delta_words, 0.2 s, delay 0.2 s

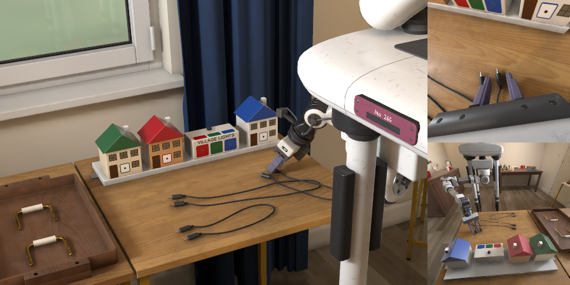R 139 853 1664, -47 82 32, 58 1 82, 32. Base. Camera 878, -2 42 91, 100 4 0

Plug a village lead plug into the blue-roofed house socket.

R left 4 down 9 away 3 tipaway 0 B500500500
